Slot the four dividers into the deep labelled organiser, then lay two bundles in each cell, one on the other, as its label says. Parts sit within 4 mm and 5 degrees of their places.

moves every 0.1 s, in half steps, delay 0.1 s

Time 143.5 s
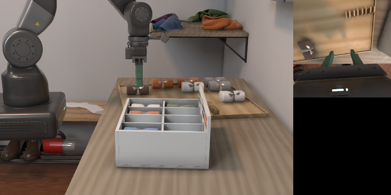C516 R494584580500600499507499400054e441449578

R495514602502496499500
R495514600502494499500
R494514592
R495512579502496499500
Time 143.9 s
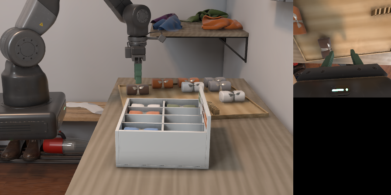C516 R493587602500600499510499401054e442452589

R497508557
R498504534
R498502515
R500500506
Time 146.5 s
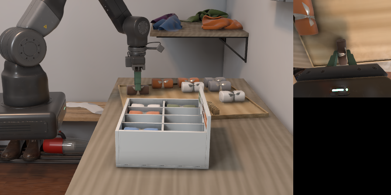C516 R492598613500600500511500401028e449459598

hold
R498472499
R498442499
R500414494
R502404485
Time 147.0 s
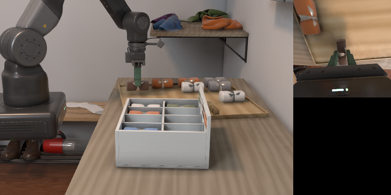C516 R492589613500600500511500401028e441453592

R509422453500502500500
R517452419500504500500
R524474401500504500500
R524486394498504501500
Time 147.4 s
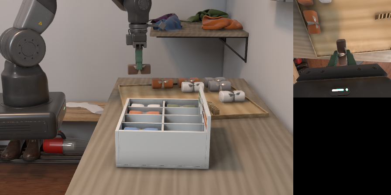C516 R495575601500600501510500400028e435448580

R524492394498504501500
R524492394500504500500
R524490392499504498500
R524490392498504499500
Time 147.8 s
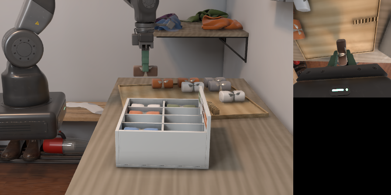C516 R501572578500600501507501400028e437447571

R524490394498504501500
R524492394498504501500
R524492392498504499500
R526492394498504499500
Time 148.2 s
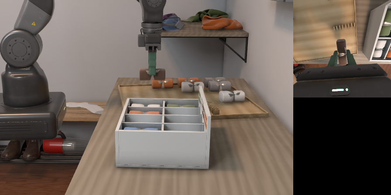C516 R506570555500600501504501400028e441448563

R524492394498504501500
R524492394498504501500
R524490392498504501500
R524490394498504501500
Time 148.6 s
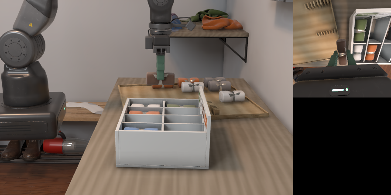C516 R512568531500600500501500400028e446450554

R524490394499504498500
R524492394499504498500
R523490397498504501500
R522490399498504501500
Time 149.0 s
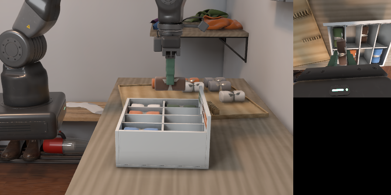C516 R518566508500600501497501400028e453455543

R521490406498504499500
R519492417499504498500
R513492440
R506494465498502501500
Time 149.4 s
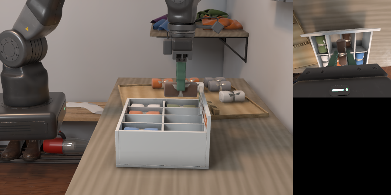C516 R523565488500600501495501400028e458460534

R502496485
R501498496
hold
hold
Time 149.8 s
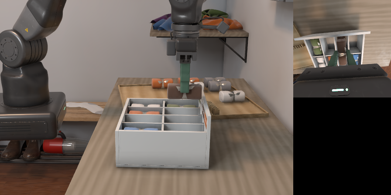C516 R524564484500600500494500400028e459461533

hold
hold
hold
R497498505
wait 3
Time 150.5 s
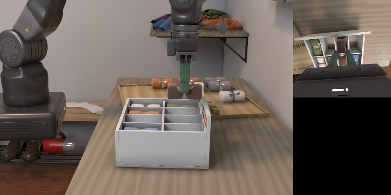C516 R524564485500600500494500400028e459460534

R497518503
R497540503
R497556503
R496562501
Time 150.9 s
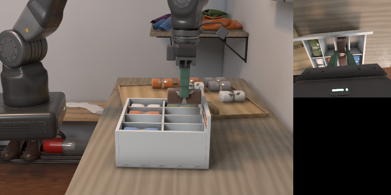C516 R524571485500600500494500400028e462463532

R498558501
R498548501
R497534503
R499522502500500500510
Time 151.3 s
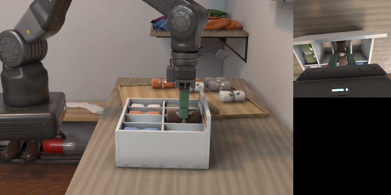C516 R523583485500600500494500400028e466467530

R499512502500500500508
hold
hold
hold
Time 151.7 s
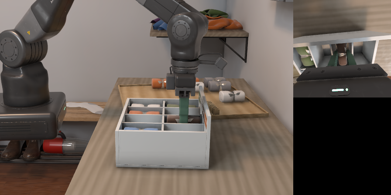C516 R524585485500600500494500400028e467468530

R498498501
hold
hold
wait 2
R499472502
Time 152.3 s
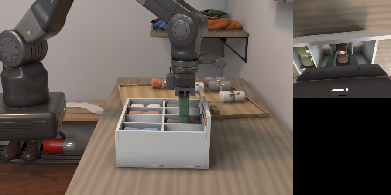C516 R524585485500600500494500400036e467468529

R500446506500502500540
R509430524499508498540
R522430545499516498540
R534448569500524500540
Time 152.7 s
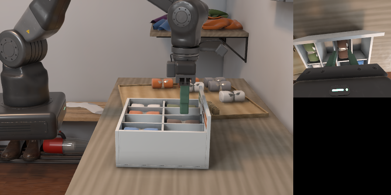C516 R525574488500600500490500401037e462462535

R540472584501530502540
R544488591500534500527
R547496592502534499500
R545498593502534499500
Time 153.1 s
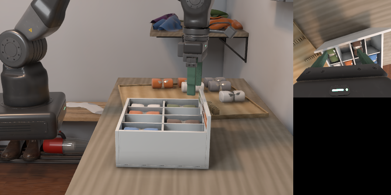C516 R535568507500600499467499406096e465462544

R545498593500534500500
R545498593500534500500
R546500590501534498500
R544502591501532498500
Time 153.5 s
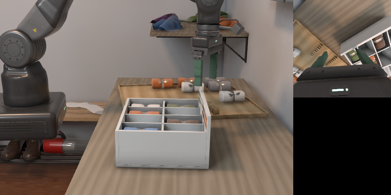C516 R545568527500600500443499418096e469464554

R544506591500532500500
R544516589500534500500
R543526587502532499500
R543530587502532499500
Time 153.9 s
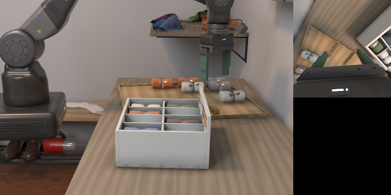C516 R555571547500600499424499435096e476469563

R543532587499532498500
R543534585499530498500
R543534585502530499500
R543534585502532499500
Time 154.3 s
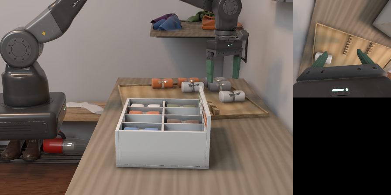C516 R565579566500600499411499455096e484479573

R542534583501532498500
R538530576499528498500
R532526565500524500500
R523518547502518499500
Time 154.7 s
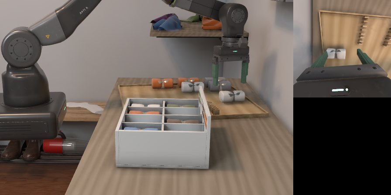C516 R574586584500600499403499476096e490490582

R513510528502510499500
R506504513501506498500
R504500505
R500500500500500500500
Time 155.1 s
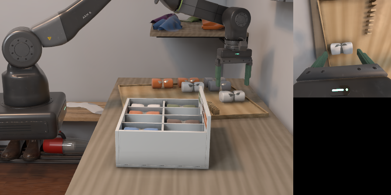C516 R577589590500600500401500484096e492493584

hold
hold
hold
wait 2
R497498497
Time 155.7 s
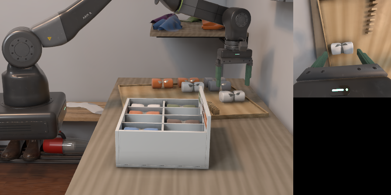C516 R577589590500600500401500484096e492493584

hold
hold
hold
R498518499
R498534499500498500500
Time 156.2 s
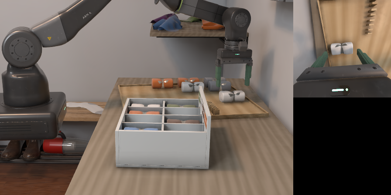C516 R577589590500600500401500484096e492494584

R498536499
R498524499
R498514499
hold
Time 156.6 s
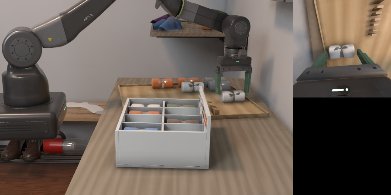C516 R577596589500600500401500483096e494496584

hold
R498496499500500500460
R498498499500500500460
R498500501500500500460
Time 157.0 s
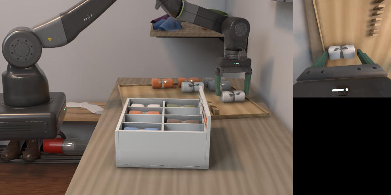C516 R577596589500600500401500483096e494496584

hold
hold
R499498498499500498460
R499498498501500498490
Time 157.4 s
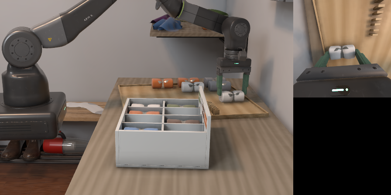C516 R577597590500600500401500483079e494496584

R498500499502500499490
R498500499500500500490
R498502499500500500490
R500500500500500500468
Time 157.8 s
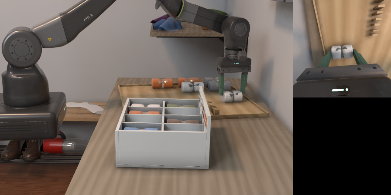C516 R577597589500600500401500483072e494496584

hold
hold
hold
hold
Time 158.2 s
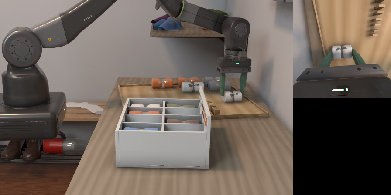C516 R577597589500600500401500483060e494497584

R498498499
R498494499
R498472499
R498444499
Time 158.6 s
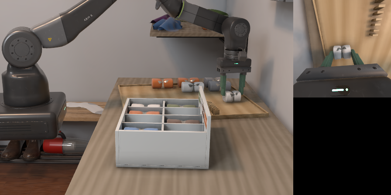C516 R577596589500600500401500483055e493495584

R497418497
R493404492
R477416465500502500500
R462440436500506500500
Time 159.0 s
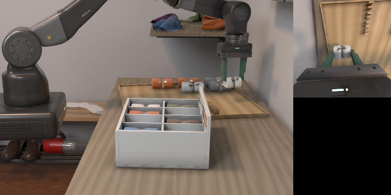C516 R576578588500600500401500483054e487485581

R452460418500506500500
R447474414500506500500
R444478413500506500500
R446478412498506501500
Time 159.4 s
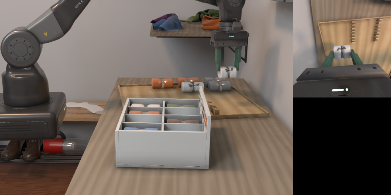C516 R565571570501600500401501488054e479473571

R446478412498508501500
R446480412501508502500
R444480413501506502500
R446480412500506500500
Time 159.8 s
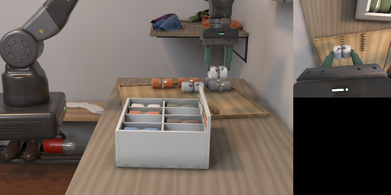C516 R554566550500600501400500493054e471465562

R446480412498506501500
R444484413498506501500
R444492413500508500500
R446498412500508500500
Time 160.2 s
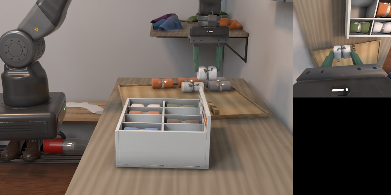C516 R542563531500600500400500498054e463459553

R446500412498506501500
R444500413498506501500
R448500420500506500500
R456500432500506500500
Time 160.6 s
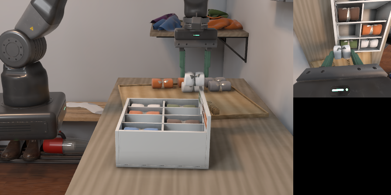C516 R530563511500600500400500503054e458457545

R468500451
R481498470498502501500
R490498486
R494498495
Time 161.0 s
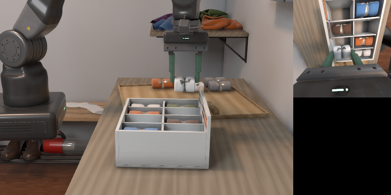C516 R525563501500600500400500506054e456457542

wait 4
R497498503
hold
hold
R499498502
hold
hold
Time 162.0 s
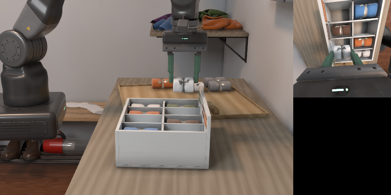C516 R525563501500600500400500506054e456457542

R496522501500502500500
R496546501
R498564501
R500568500
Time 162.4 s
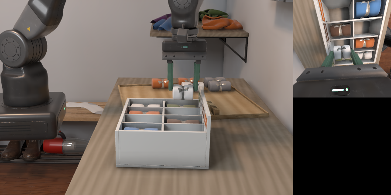C516 R524572501500600500400500506054e460459540

R498562501
R496552501
R498548501
R498548501
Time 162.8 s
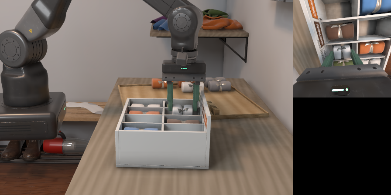C516 R525585501500600500400500506054e466464538

R499538502
R497526503500500500510
R498512501500500500509
R498504501
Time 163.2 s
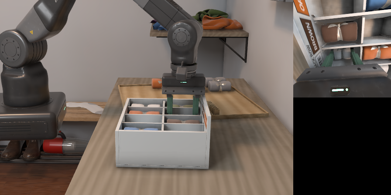C516 R524592501500600500400500506054e470467537

hold
hold
hold
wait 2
R498472501
